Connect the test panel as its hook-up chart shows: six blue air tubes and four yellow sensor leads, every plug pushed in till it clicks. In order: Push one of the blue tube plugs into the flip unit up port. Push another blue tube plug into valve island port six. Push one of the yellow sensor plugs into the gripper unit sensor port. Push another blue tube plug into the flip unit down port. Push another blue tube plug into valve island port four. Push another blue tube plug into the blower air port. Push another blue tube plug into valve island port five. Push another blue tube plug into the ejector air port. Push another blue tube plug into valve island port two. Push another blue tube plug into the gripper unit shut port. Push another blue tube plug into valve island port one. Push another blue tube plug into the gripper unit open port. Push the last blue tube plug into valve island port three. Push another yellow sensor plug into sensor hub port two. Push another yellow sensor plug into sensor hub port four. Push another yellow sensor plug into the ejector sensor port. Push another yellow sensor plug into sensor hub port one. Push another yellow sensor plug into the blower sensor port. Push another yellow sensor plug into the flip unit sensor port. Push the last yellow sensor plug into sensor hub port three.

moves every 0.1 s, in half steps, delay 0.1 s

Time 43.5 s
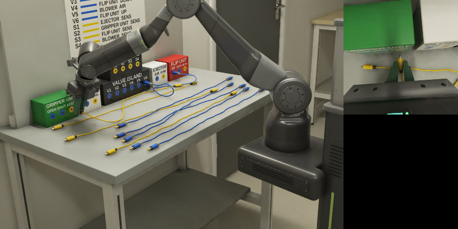C520 R410639644469592526563500577013e507541607

R487496514
R487496514
R484498516
R480498518
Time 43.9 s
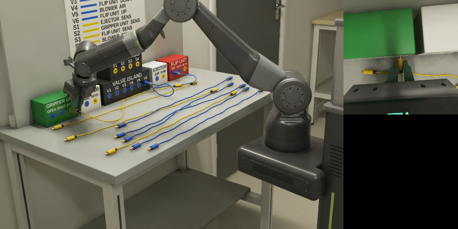C520 R408639646470592525563499577013e504544608

R483498514
hold
R496498505
R503498498
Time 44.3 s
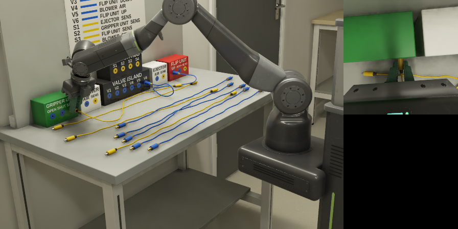C520 R407639647471592525564499577013e503546609

R505498497
hold
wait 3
R504498500500500500513
hold
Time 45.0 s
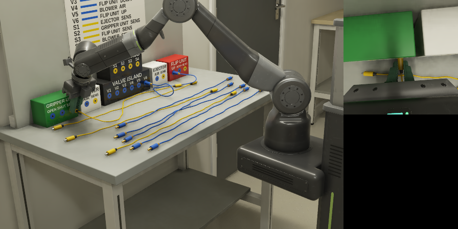C520 R407639647469592526563500577013e504544609

hold
hold
hold
R502498499
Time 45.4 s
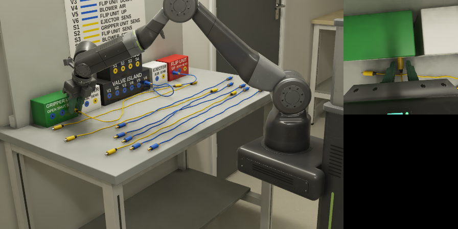C520 R407639647469592526563500577026e504544608

R508492493
R521480484
R537464472
R553448461498502501500
R571442460498506501500
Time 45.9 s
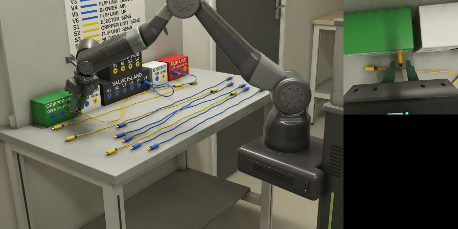C520 R411636644469592526563500577026e508540607

R583440469500512500500
R592448487502516499500
R597458509500522500500
R598470532499526498500
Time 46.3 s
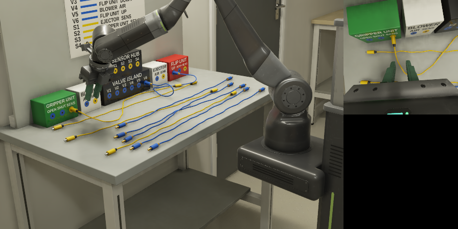C520 R428624637470591528569500572026e523526603

R595480550499526498500
R590490562500526500500
R587496568500528500500
R583498570502528499500
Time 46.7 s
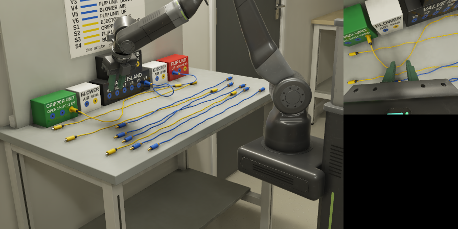C520 R447619647476591533581501558026e537518605

R582498571502526499500
R584498572500526500500
R584498572500528500500
R584498572500528500500
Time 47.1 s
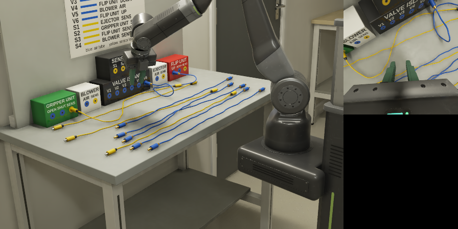C520 R465619662483591537591501541026e544514610

R583500570501526497500
R583500570502526499500
R583498570500526500500
R583498570500528500500
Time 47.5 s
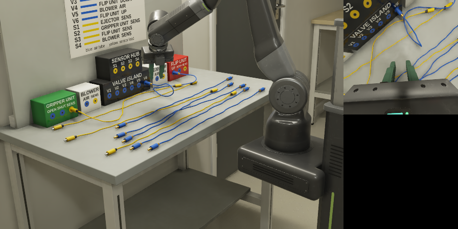C520 R482619678491591539598500522026e551513615

R583498570502528499500
R583498570502526499500
R583498570500526500500
R583500570500528500500
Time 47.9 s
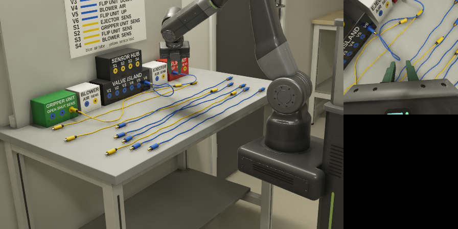C520 R500619693499591540600501502026e555512619

R583500570502528499500
R583498570502526499500
R583498570502526499500
R582498571502526499500
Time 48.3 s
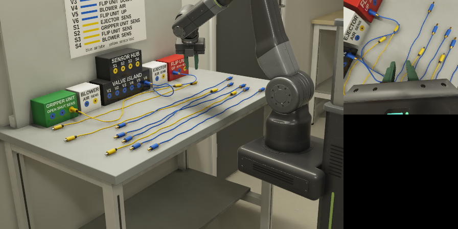C520 R518619709507592540598501482026e559512626

R582498571501526497500
R582498571499526498500
R582498568500528500500
R582500568502528499500
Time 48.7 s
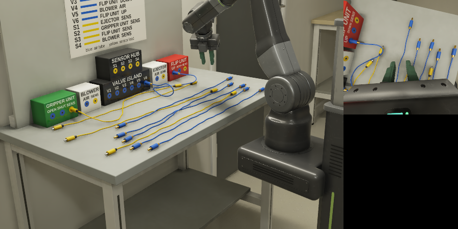C520 R535619724515592537593500463026e561514634

R581502569502526499500
R577510571502524499500
R572522574502524499500
R557540571502520499500
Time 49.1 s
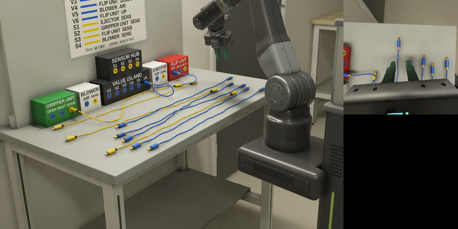C520 R552620740522592534584500446026e563518645

R534560564502512499500
R512564546502506499500
R497554527
R493532511
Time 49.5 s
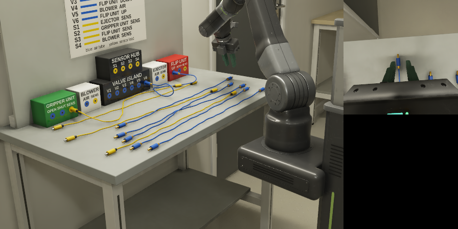C520 R561632754526591531578500437026e561527660

R495512503500500500500
hold
hold
hold
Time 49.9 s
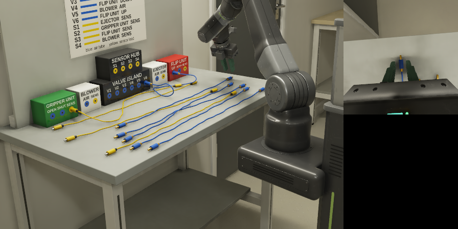C520 R560636755526591531577500437026e560530664

hold
hold
R497500495
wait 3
R501516497
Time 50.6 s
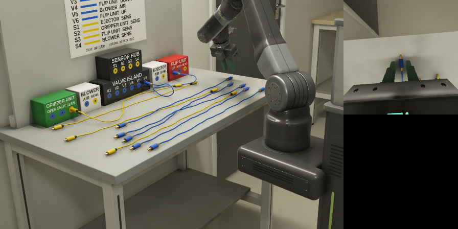C520 R559637755526591531577500437026e560530663

R501534497
R502540499
R502534499
R501524497
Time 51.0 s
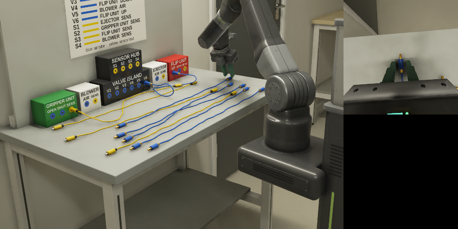C520 R559643755526591531577500437026e559532666

R499512498
R499504498
hold
hold
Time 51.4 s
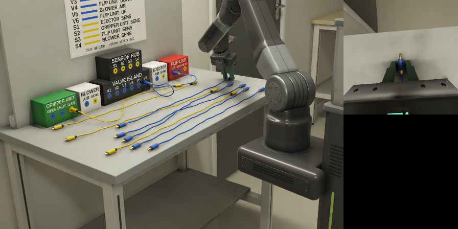C520 R559646755526591531577500437026e558534668

R501498497500500500474
hold
hold
hold
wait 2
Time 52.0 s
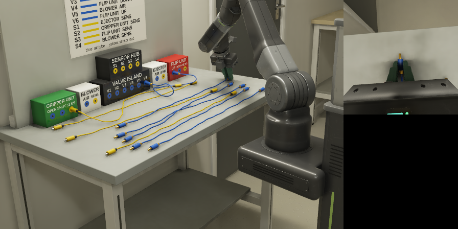C520 R559646755526591531578500437012e558534668

R499494498
R498476497
R496454498
R492438498501488502500
R486432496500474500500
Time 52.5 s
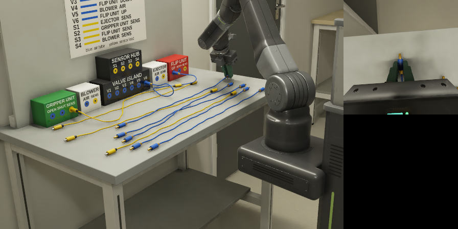C520 R559642755526591531577500437012e559532666

R479440496502466499500
R475454496500464500500
R470466496500462500500
R467470494500460500500
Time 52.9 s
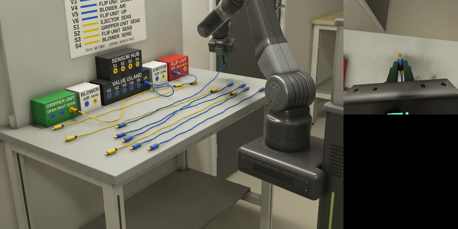C520 R555630755518591536590500456012e561526658

R461478492500460500500
R458482494500462500500
R456490495500462500500
R456494495501462502500
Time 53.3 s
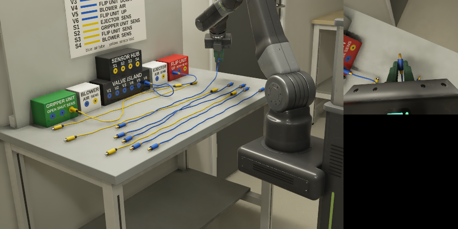C520 R547625754507591540599500484012e562523654

R456498495501462502500
R456500495500462500500
R456504495500460500500
R457506497500460500500
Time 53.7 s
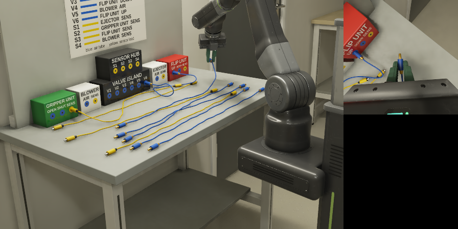C520 R537625753495591541599500512012e560523653

R458510499500462500500
R457514501498462501500
R462522506498460501500
R468526509501460502500
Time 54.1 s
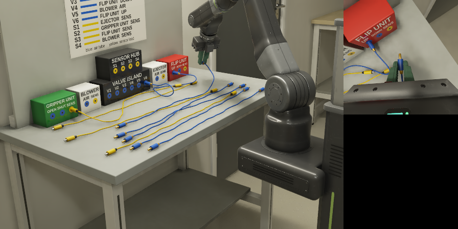C520 R528627753484591537591500540012e558525656

R474530510501462502500
R476530514500462500500
R472534520500462500500
R466532526500466500500
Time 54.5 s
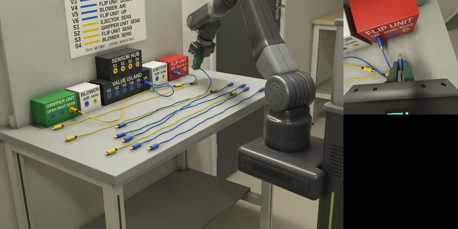C520 R521634756473591531576500565012e556530662

R464522530500478500500
R466510526
R478502515
hold
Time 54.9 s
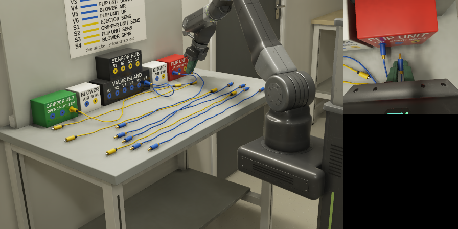C520 R514639762469592525564500577012e553538670

hold
hold
R492498507
R485498513499498498500
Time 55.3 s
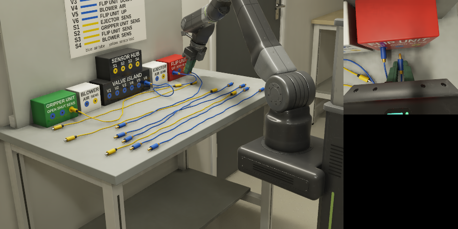C520 R513639763469591526564500577012e552538670

R481498515
R483498514
R484498512
R482498513
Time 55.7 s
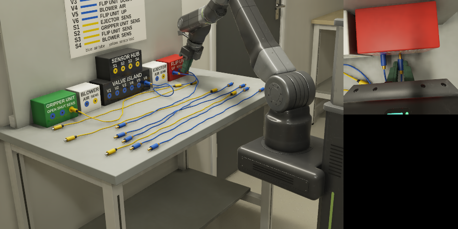C520 R509639766469592525563500577012e550542672

R479498516
R479498516
hold
hold
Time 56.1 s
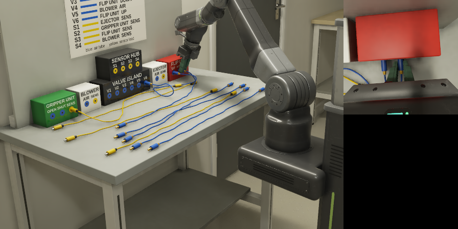C520 R507639768470593523563501578013e548545674

R498498504
R505498497
R504498495503500501500
R504498495
